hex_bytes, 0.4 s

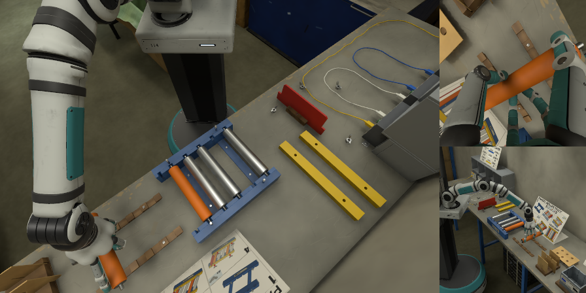R -361 606 -5, -21 96 -16, 77 26 59, 36, tips 0 -27 146, 95 -31 142, 14 21 146, -14 21 146, -95 -31 142. Camera 721, -6 90 44, 100 7 0

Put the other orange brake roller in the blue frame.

7FAC976B47327FD7FEDDB8008008007DF80F811800800800800800800820814812
